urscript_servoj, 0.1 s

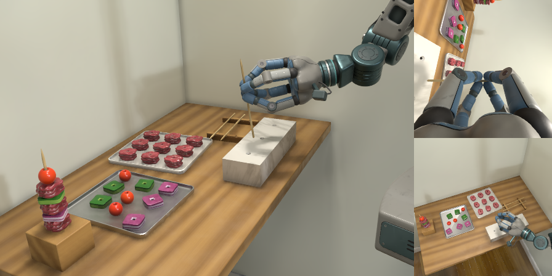R joints 77 -82 24 140 -63 -40 -21, 504 113 199, 67 73 -16, 55 -33 77, 10, tips 0 -14 157, 15 0 157, 0 14 157, -14 0 157. Torso joints 510. Base. Camera -133 828 507, 68 -62 -40, -69 -72 -5
servoj([1.3508, -1.4264, 0.4183, 2.4491, -1.0939, -0.7050, -0.3741])
rq_move(240)
set_thumb([0.000, -0.014, 0.157])
set_index([0.015, 0.000, 0.157])
set_middle([0.000, 0.014, 0.157])
set_ring([-0.014, 0.000, 0.157])
set_torso([0.510])
set_base([0.000, 0.000, 0.0000])

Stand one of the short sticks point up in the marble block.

servoj([1.4913, -1.5942, 0.6467, 2.3720, -1.3784, -0.8222, -0.5927])
rq_move(255)
set_thumb([0.000, -0.012, 0.156])
set_index([0.012, 0.000, 0.155])
set_middle([0.000, 0.011, 0.156])
set_ring([-0.011, 0.000, 0.156])
set_base([0.000, 0.000, -0.0001])
